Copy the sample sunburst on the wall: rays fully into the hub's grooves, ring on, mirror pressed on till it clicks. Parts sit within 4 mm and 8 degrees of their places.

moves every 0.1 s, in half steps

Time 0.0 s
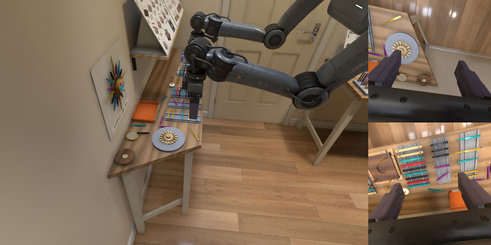C541 R520634523500600500490500400094e609590508 L513623408500600500490500400094e599590392

R500500500500500500460
R517508503500496500460 L516504496501500503500
R544520508500488500460 L542512488501500510500
R573534511500478500500 L567522482501500517500
R585540513500468500500 L581526478503500523500
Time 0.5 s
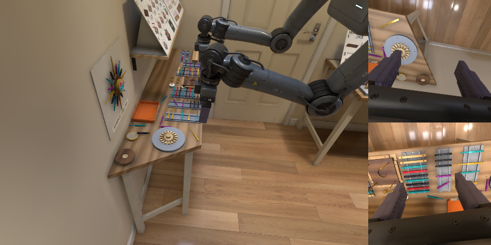C541 R531640525500600500503500400077e618594507 L524626405490599501490500400094e610595389

R587540514500466500460 L584526476503500530500
R588538513500466500460 L584524476504500533500
R575534510501472498467 L580522475502500532500
R557526510501480498500 L573520479502500532500
R538518506500488500500 L567518482503500530500
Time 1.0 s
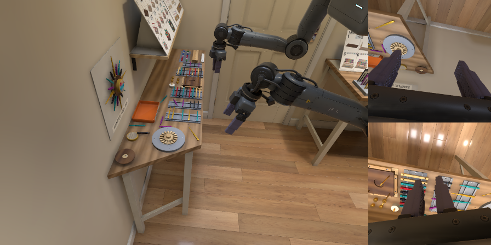C541 R551648528500600500529500404022e637600503 L546632399461592503491499400094e646600368

R522510502 L561516483503500523500
L555514486503500518500e514434340
R496500502500500500500 L551514489503502518500e483422353
R499500502 L558516488502502515500
L555514482502500513500
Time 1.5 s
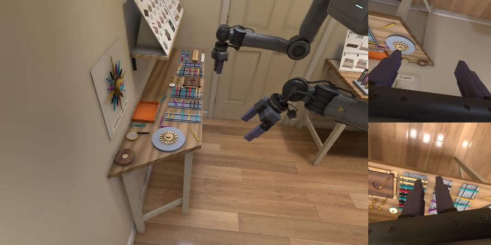C541 R553649528500600500530500405022e640600502 L562636395446584506490500401094e648581324

L532510486500498507500
L510504494
hold
L498500499
hold
hold
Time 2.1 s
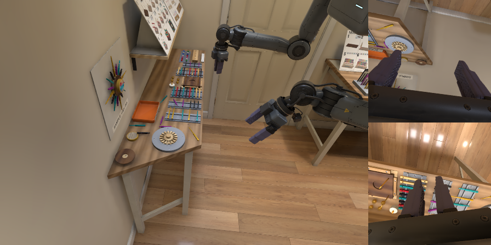C541 R553649528500600500530500405022e640600502 L565637394444583505490500400094e646577320

hold
hold
B504505500
B510512500
B517520500
B523528500
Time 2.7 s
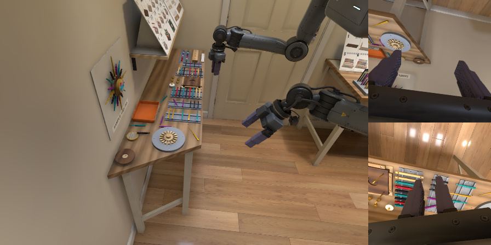C541 R547649523500600500530500405022e635600498 L559637389444583505491500400094e641577316

B529535500
B533540500
B537544500
B539548499
B541550499
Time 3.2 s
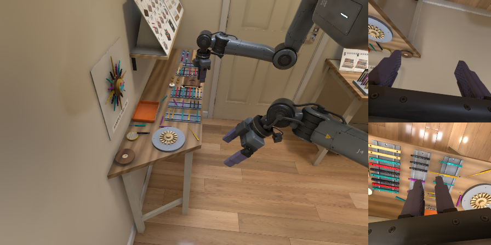C541 R525649501500600500530500405022e614600477 L537637366444583505490500400094e620577295

B542551500
B542550500
B540548500
B537545500
B533541500
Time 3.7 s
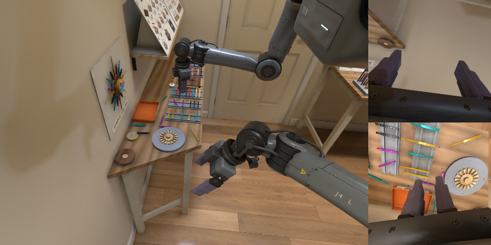C541 R500649476500600500530500405022e589600452 L512637342444583505490500400094e595577270

B529536500
B525530500
B519523500
B512515500
B506507500
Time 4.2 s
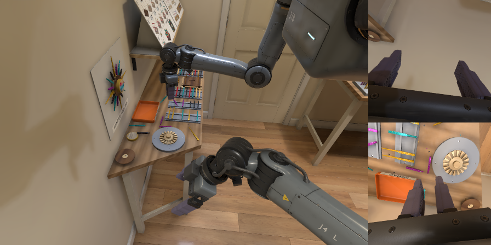C541 R488649464500600500530500405022e575600438 L500637329444583505490500400094e581577256

hold
hold
hold
hold
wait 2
R500502500 L500502500
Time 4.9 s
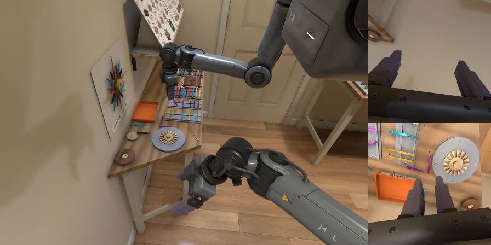C541 R488649464500600500530500405022e575600438 L500637330444583505490500400094e581577255

R500510500e500510500 L500510500e500510500
R500526500e500526500 L500526500e500526500
R500540500e500538500 L500540500e500538500
R500548500e502542501 L500548500e502542501
R500550500e502542501 L500550500e503542502
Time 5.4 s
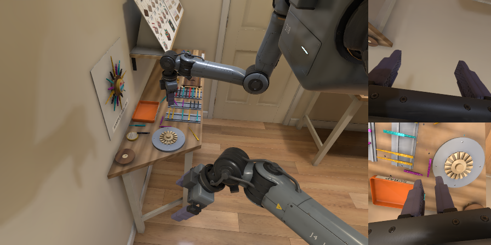C541 R488659464500600500530500405022e575607438 L500647330444583505490500400094e581585256

R500544500e500540500 L500544500e502542501
R500540500e500540500 L500540500e500540500
R500536500e500540500 L500536500e498538499
R500538500e500540500 L500538500e500540500
R500538500e500540500 L500538500e500540500
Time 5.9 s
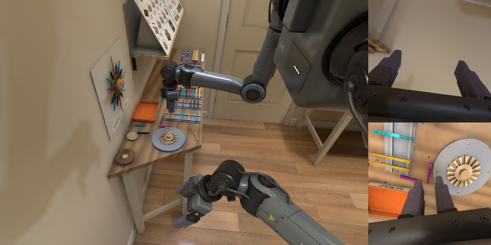C541 R488671464500600500530500405022e575618438 L500658330444583505490500400094e581596256

R500536500e498540499 L500536500e498540499
R500524500e498538499 L500524500e498534496
L500510500
hold
hold
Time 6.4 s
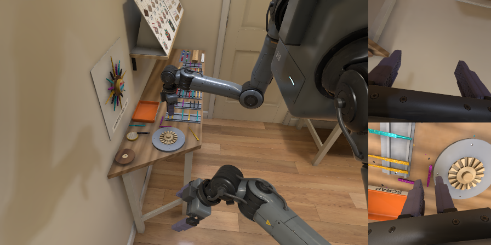C541 R488674464500600500530500405022e575626438 L500662330444583505490500400094e581603255

hold
hold
R509506524500518500500
R518508548500538500500
R521510562500554500500
R520510561500564500500
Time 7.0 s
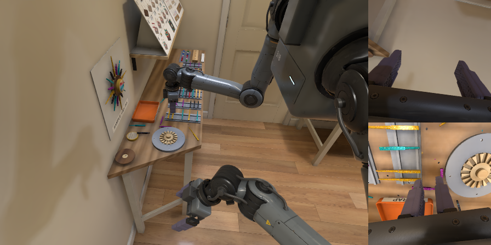C541 R491676473500600500504500400022e575625439 L500662330444583505490500400094e581603255

R519508558500570500500
R519508558500574500500
R520508556500574500500
R519508553501572498500
R518508552501572498500
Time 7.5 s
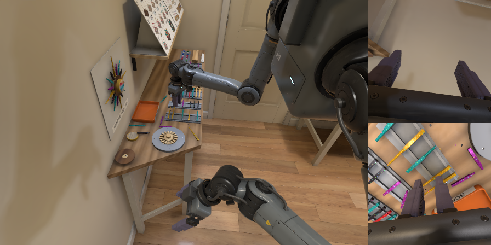C541 R497678489500600500439500421022e574625443 L500662330444583505490500400094e581603255

R518508552500574500500
R518508555502574501500
R518510555503572499500
R521510559500570500500
R521508562500564500500
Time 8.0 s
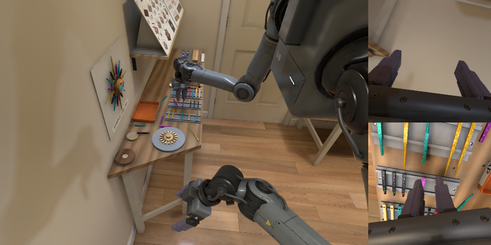C541 R502681504500600500402500480022e570624448 L500662330444583505490500400094e581603255

R520506556500552500500
R516506544500536500500
R508504526501518498500
R502502508501506498500
R500500500
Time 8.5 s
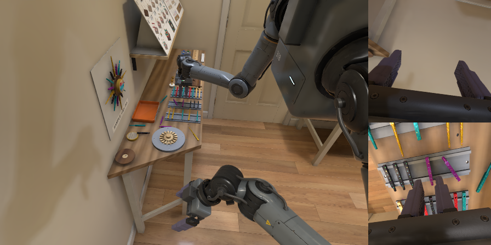C541 R505682514500600500400500510022e567623452 L500662330444583505490500400094e581603255

hold
hold
hold
R499526509
R500548519
R499550513
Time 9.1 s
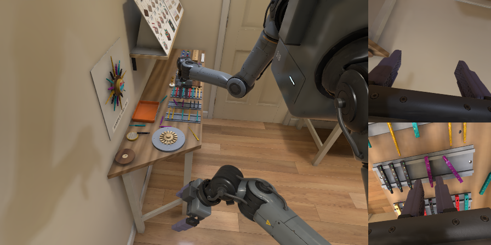C541 R505688516500600500400501510022e564622452 L500662330444583505490500400094e581603255

R499542506
R502530501
R502518501
R500510500
hold
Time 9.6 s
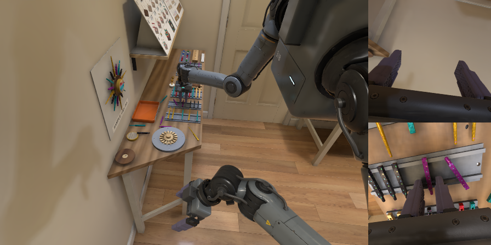C541 R505695517500600500400500510022e561621451 L500662330444583505490500400094e581603255

hold
R500500500500500500478
hold
hold
hold
hold
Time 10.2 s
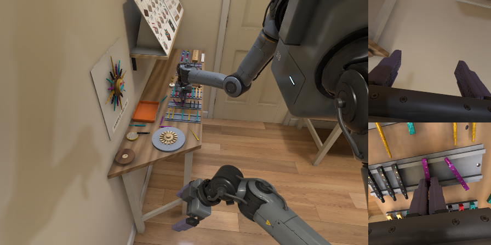C541 R505695517500600500400500510006e561621451 L500662330444583505490500400094e581603255

hold
R501496498
R499482486500502500500
R496472467500506500500
R491480434500512500500
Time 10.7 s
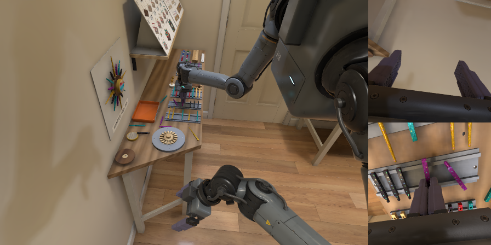C541 R505692513500600500401500512006e564622449 L500662330444583505490500400094e581603255

R486494406500518500500
R486500391500522500500
R484500390500524500500
R485498393500526500500
R485498393498526499500
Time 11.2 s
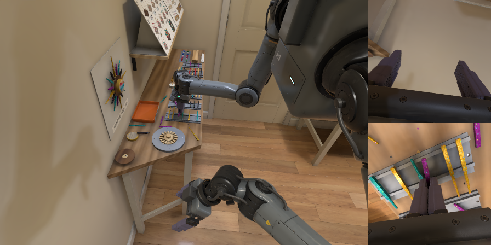C541 R501690485500600501406500533006e572625439 L500662330444583505490500400094e581603255

R484500397497522501500
R485500407499518502500
R490504427500512500500
R495510450498508499500
R494510471
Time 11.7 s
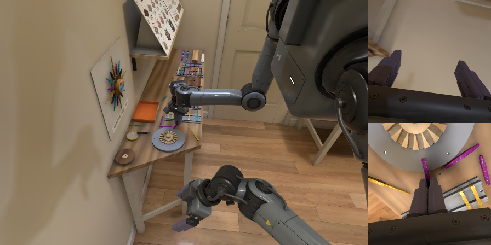C541 R498691462500600500412500547006e575625433 L500662330444583505490500400094e581603255

R493506484
R495504492
hold
hold
hold
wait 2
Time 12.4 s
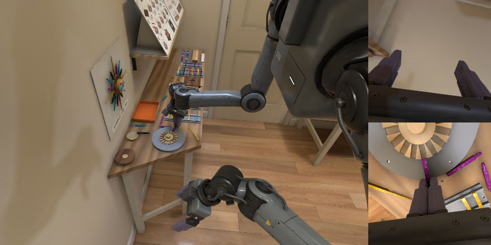C541 R497692460500600500412500547006e574625431 L500662330444583505490500400094e581603255

R498502496
R494504490
R492506486
R492508486
R492508486
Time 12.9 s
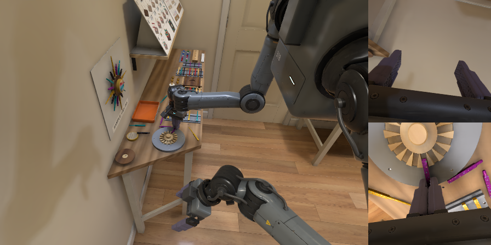C541 R495694457500600500412500547006e572625429 L500662330444583505490500400094e581603255

R493508489500500500510
R497506493500500500507
hold
hold
hold
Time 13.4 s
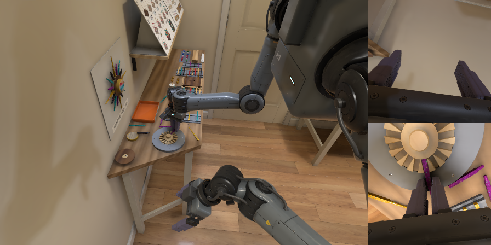C541 R495695456500600500412500547013e571625428 L500662330444583505490500400094e581603255

hold
R501496503
R508480510500498500500
R521466519500494500509
R545472538500484500500
R567486556500476500500
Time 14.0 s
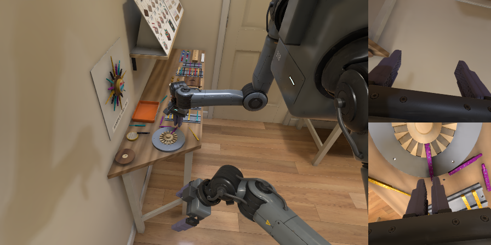C541 R500689460500600500409500542013e578626435 L499662330444583505490500400094e581603255

R577490567500470500500
R576488568500468500500
R571490565501470498500
R566492558501474498500
R554492546500482500500
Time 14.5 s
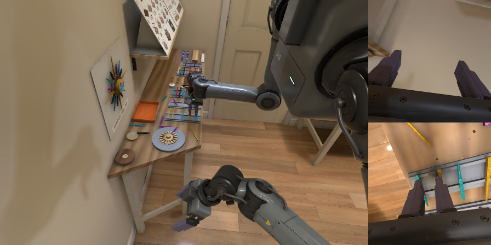C541 R520687478500600500401500515022e593626435 L500662330444583505490500400094e581603255

R539494532500490500500
R520498517500494500500
hold
hold
hold
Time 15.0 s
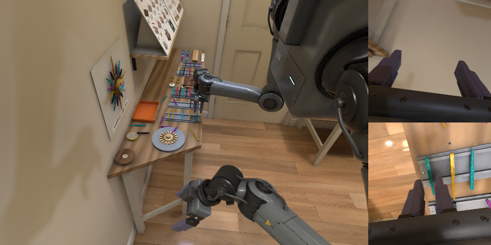C541 R525686483500600500400500509022e595625433 L500662330444583505490500400094e581603255

hold
R499518509
R500536516
R498538508
R499532502
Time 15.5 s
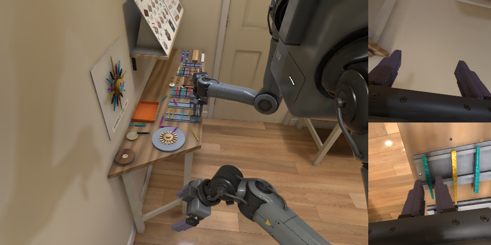C541 R525693485500600499400500509022e589626429 L500662330444583505490500400094e581603255

R502522501
R500512500500502500478
R500506500
hold
hold
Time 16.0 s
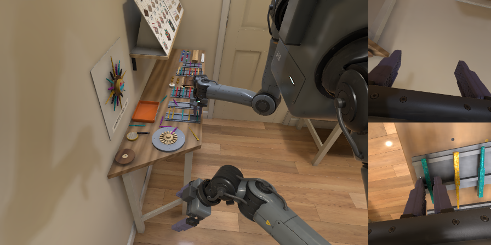C541 R525695485500600499401500510011e587626427 L500662330444583505490500400094e581603255

hold
hold
R500498500
R493484491500504500500
R485470479500512500500
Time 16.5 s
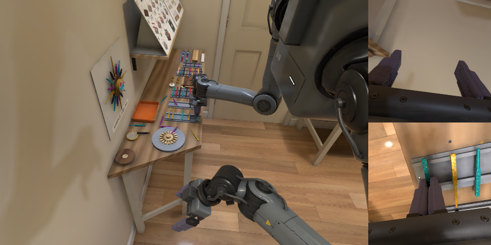C541 R524693484500600500401500513006e588626428 L500662330444583505490500400094e581603255

R472478458500528500500
R459492440500546500500
R450500428500560500500
R448498427500566500500
R450498428498562499500
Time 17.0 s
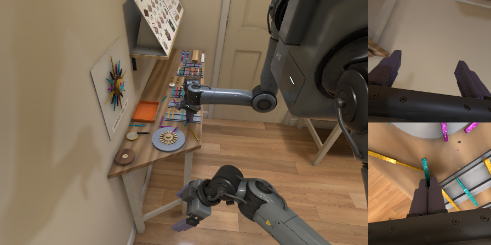C541 R513691468500600500416499554006e586626432 L500662330444583505490500400094e581603255

R456500434498552499500e473500507
R463504448500536500500e483500497
R474508461500520500500e488498486
R480508474499510502500e491498480
R487506487e495498485
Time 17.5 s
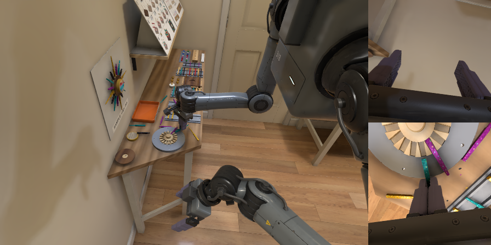C541 R504692455500600500437500577006e580626431 L500662330444583505490500400094e581603255

hold
R498500499
hold
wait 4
R501500503
hold
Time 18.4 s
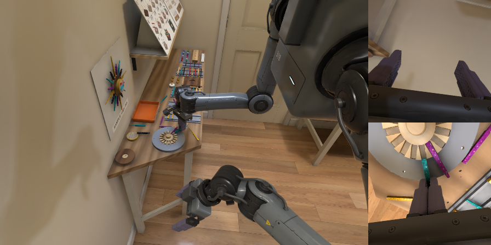C541 R503692454500600500437500577006e580626430 L500662330444583505490500400094e581603255

hold
hold
R498502496
R492506493
R489508491
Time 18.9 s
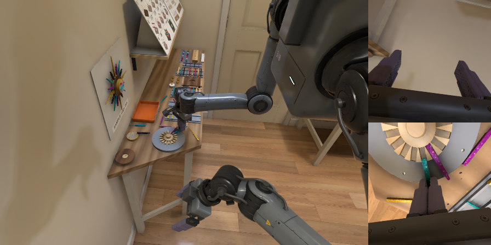C541 R502693454500600500436500577006e579626429 L500662330444583505490500400094e581603255

R487508490
R490508489
R491508492500500500510
R493504496500500500507
hold
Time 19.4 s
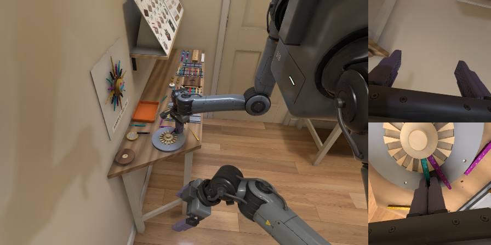C541 R500695452500600500437500577006e576625426 L500662330444583505490500400094e581603255

R500500500
hold
hold
R498496499
R491474499500502500500
R486456501499504502500
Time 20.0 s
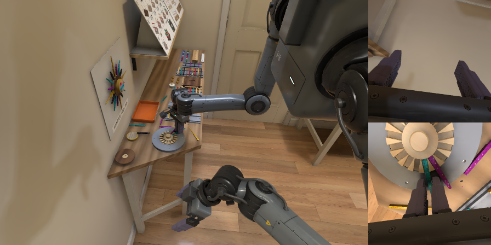C541 R499693451500600500437500578013e576625429 L500662329444583505490500400094e581603255

R489468503499504502500e514504543
R497490501e525502520
Re525502505
Re521502501
Re522502499
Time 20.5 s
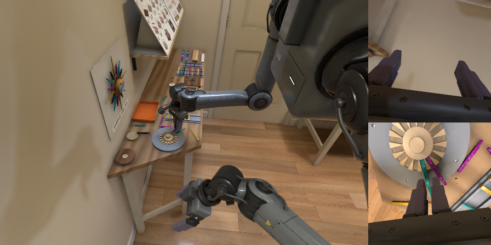C541 R498688451499600500438500579013e581626435 L500662330444583505490500400094e581603255

hold
Re518500497
hold
Re515500495
R473496498498506503509
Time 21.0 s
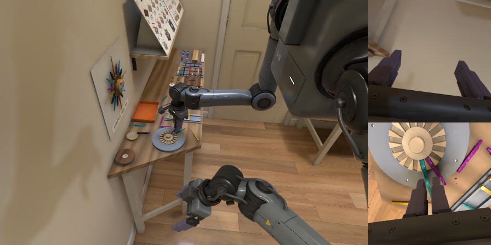C541 R498688451499600500438500579013e585626435 L500662330444583505490500400094e581603255

R431492498493518508500
R394486498490528513500e419494472
R385486497491534515500
R393490499493534516500
R396490499495530516500
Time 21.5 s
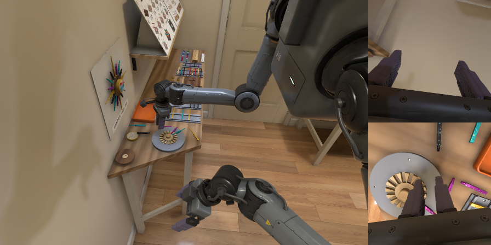C541 R472686451487599494460501592022e565623429 L500662330444583505490500400094e581603255

R410490498497524512500
R432492501499516509500
R459496503499510506500
R481498500
hold
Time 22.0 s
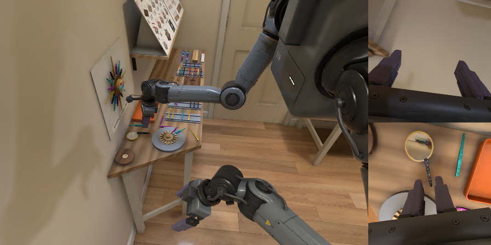C541 R456684450479598494474501596022e552619426 L500662330444583505490500400094e581603255

hold
R502500501
hold
hold
R507528500
R512554500
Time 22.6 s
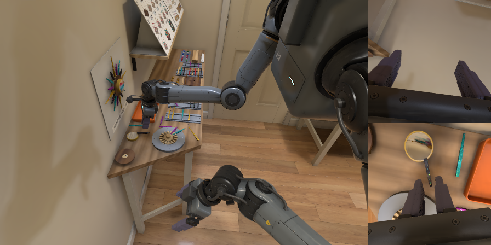C541 R457686451479598494474500596022e552619426 L499662330444583505490500400094e581603255

R508556498
R497542498
R494528499
R496518500
R500510500
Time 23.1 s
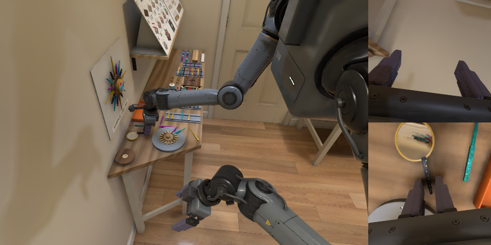C541 R457697450479598494473500596022e549618425 L500662330444583505490500400094e581603255

hold
hold
R498500499500502500478
hold
hold
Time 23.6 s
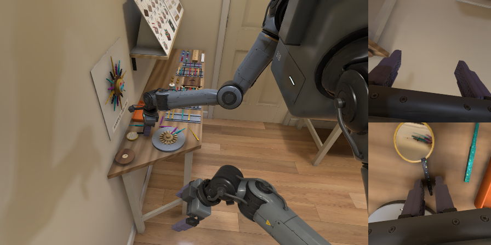C541 R457698450479598494474500597018e549618425 L500662330444583505490500400094e581603255

hold
hold
hold
R502496501
R512476500
